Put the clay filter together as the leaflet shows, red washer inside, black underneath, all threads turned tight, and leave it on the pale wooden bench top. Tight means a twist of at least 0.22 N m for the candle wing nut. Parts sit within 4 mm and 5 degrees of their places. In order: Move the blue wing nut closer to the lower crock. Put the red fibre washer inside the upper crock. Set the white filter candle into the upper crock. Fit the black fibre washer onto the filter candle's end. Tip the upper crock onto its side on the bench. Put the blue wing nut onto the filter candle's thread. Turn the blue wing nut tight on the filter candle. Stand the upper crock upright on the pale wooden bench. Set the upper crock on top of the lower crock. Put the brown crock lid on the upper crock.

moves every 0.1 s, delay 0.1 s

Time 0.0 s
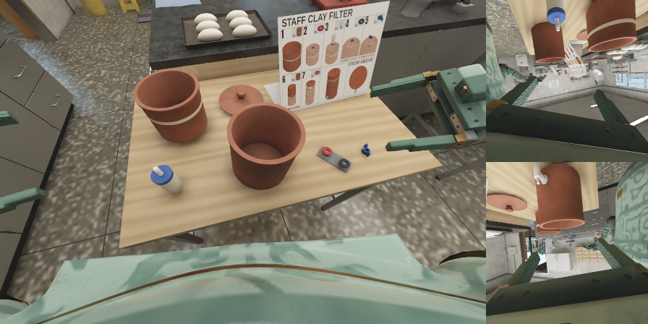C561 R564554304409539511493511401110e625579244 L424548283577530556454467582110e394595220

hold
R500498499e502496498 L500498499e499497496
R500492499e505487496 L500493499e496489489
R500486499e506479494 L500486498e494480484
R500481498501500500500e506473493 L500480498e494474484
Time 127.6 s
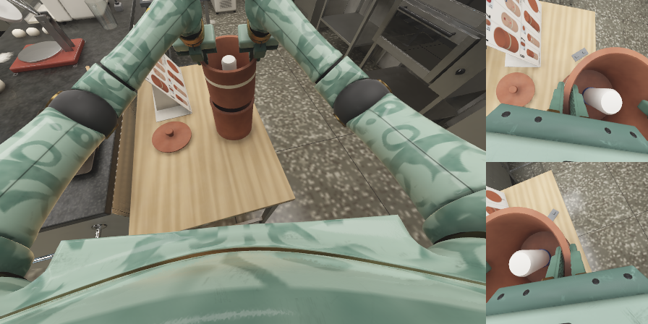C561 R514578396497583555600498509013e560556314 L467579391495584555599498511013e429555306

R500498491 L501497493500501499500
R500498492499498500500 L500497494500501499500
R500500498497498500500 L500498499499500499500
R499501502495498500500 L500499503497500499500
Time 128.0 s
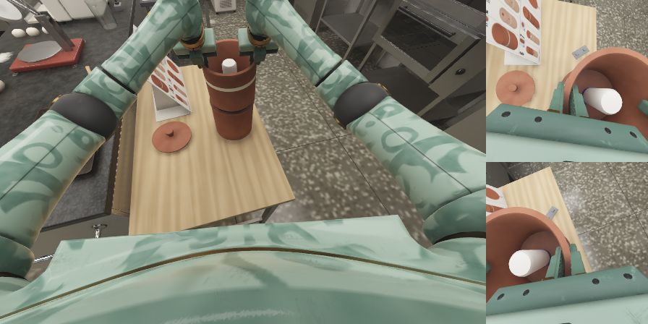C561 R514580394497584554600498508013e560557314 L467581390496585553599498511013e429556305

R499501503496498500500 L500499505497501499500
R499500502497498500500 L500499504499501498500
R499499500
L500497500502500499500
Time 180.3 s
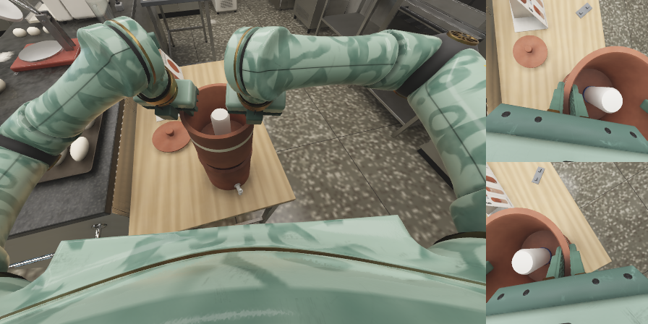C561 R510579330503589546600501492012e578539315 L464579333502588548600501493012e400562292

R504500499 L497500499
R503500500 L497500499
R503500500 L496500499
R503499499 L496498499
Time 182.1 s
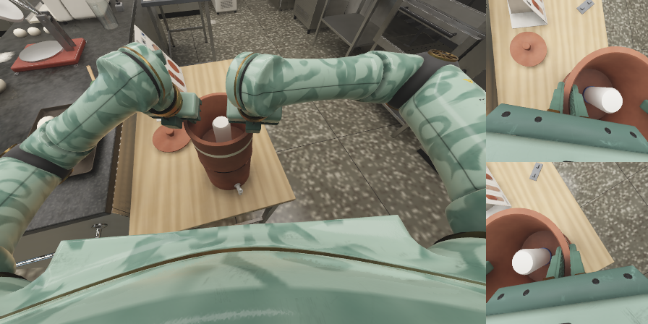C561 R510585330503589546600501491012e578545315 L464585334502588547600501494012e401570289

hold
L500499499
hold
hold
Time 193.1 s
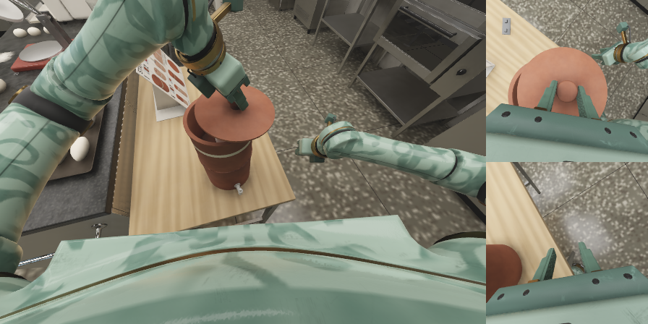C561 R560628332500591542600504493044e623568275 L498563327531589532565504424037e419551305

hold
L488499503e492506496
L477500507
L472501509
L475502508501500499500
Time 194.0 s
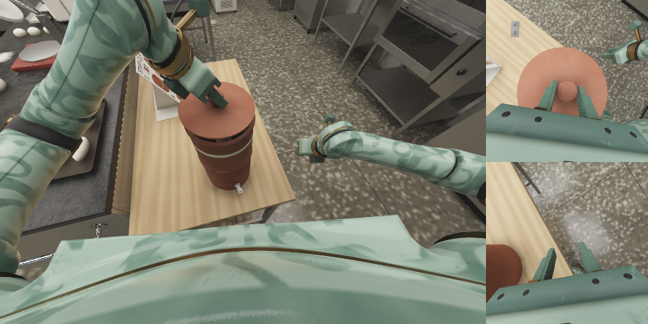C561 R560628332499591542600504493044e623568275 L487567332536586537566505425037e410561298

L500506495500501500500
L501504494498500499500
L501502496497500499500
L500502498496500499500
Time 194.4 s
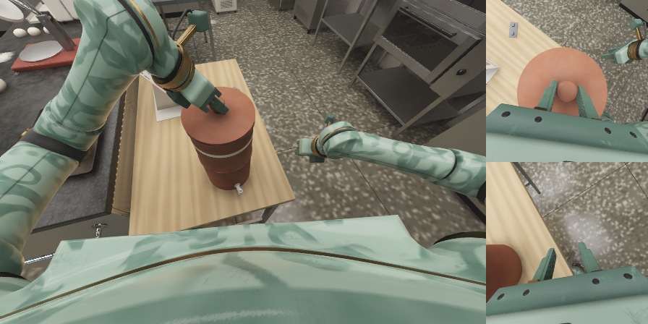C561 R560628332500591542600504493044e622568275 L487570331537585537566504425037e410566296

L500502500497500499500
L500502500498500500500
L500500500499500500500
hold
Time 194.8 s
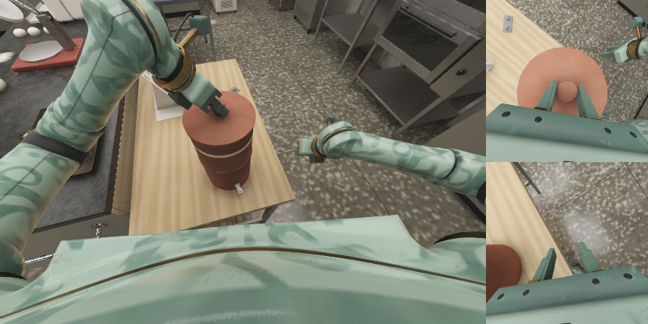C561 R560628332500591542600504493044e622568275 L487572331538587533565500424037e410566296

hold
L500499499
L500502499500500500528
hold
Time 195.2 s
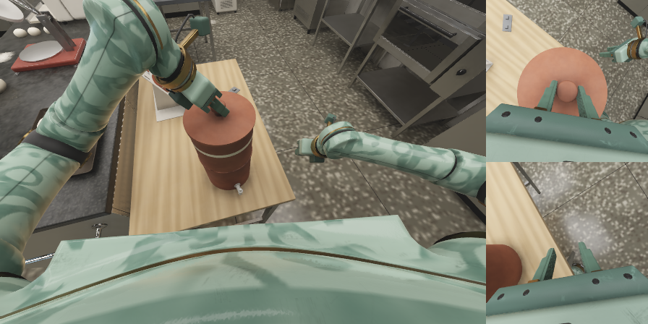C561 R560628332500591542600504493044e622568275 L487573331538587533565500424039e410567296

hold
hold
L499498499
L493485494
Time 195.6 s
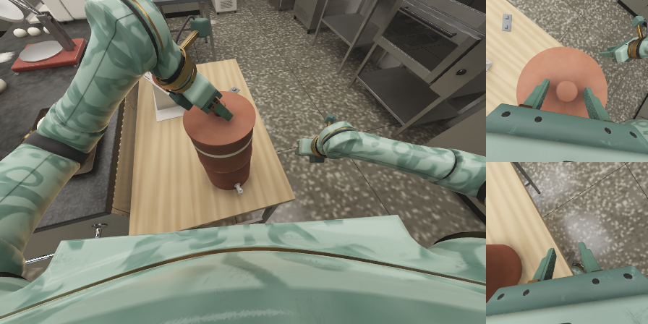C561 R560628332500591542600504493044e622568275 L487573331538587532565500424065e410567295

L486473488
L478476480e477478496
L472485473e471485488
L470488470e467486483
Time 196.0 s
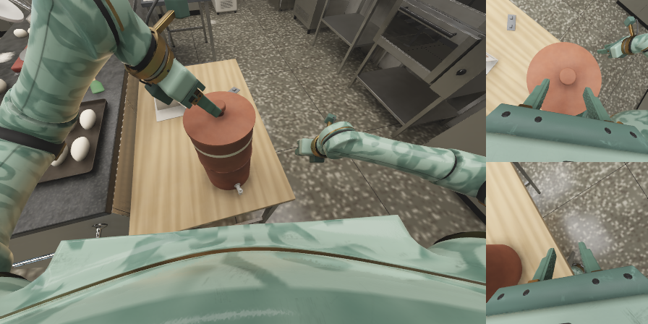C561 R560628332499591542600504493044e622568275 L480564324538587533566500424065e403559295

R500499500 L469489470e466486479
L469489470e467486476
L471490472e470486475
L483494482e482491484
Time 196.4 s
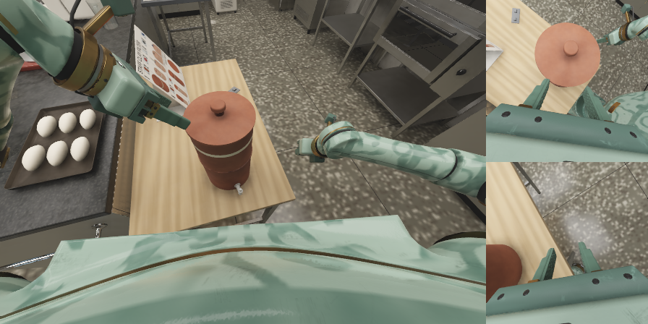C561 R560628332499591542600504493044e623568275 L466559311538586533566500425065e388553286

L495498494e495496495
Le500499500
L500500500
hold
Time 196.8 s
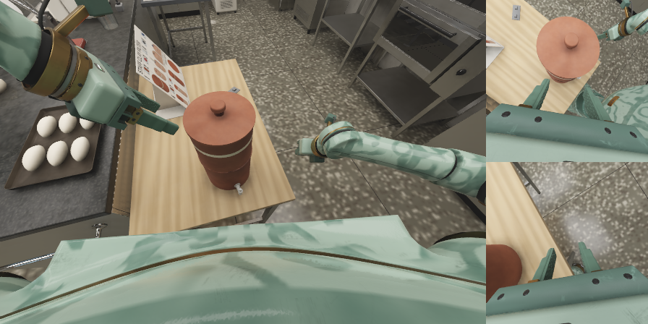C561 R560628332499591542600504493044e622568275 L463558309538587532565499424065e383551282

L499499499
hold
hold
hold
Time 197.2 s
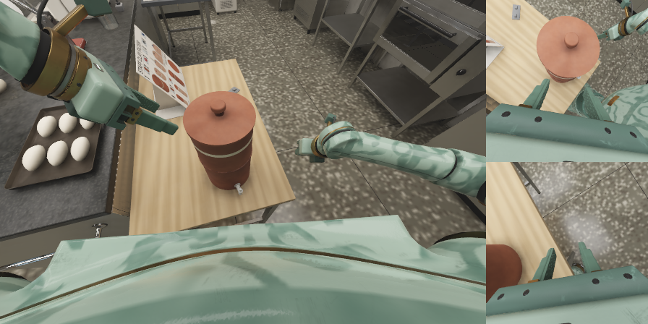C561 R560628332500591542600504493044e622568275 L463558309538587532565499424065e383551282

hold
hold
hold
hold
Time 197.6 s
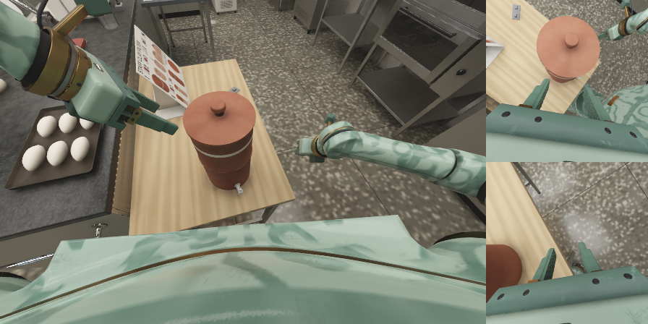C561 R560628332500591542600504493044e623568275 L463558309538587532565499424065e383551282

hold
hold
hold
hold
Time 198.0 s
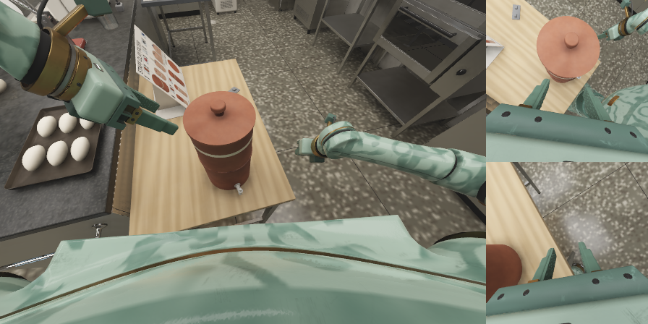C561 R560628332500591542600504493044e622568275 L463558309538587532565499424065e383551282

done
